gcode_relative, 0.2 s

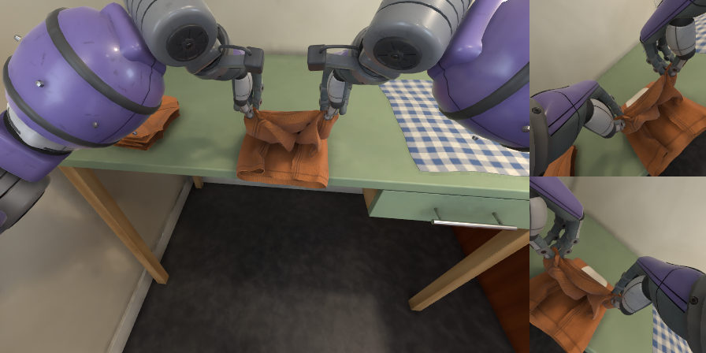R 599 -68 919, 17 2 -99, 98 12 17, 1, tips 16 43 122, 21 59 126, 5 59 125, -12 53 122. L 593 75 918, 16 -4 -99, -96 24 -17, 0, tips 17 -43 122, 22 -59 125, 4 -57 125, -13 -53 122. Base. Head 6 46. Camera 208 8 1147, 69 7 -72, 10 -100 0

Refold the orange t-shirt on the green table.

T1 G91 G1 X-12.5 Y-0.6 Z-14.0 A0.3 B-3.1 C0.0 S0.0
T2 G91 G1 X-12.1 Y0.2 Z-13.6 A-0.7 B-3.3 C0.1 S0.0
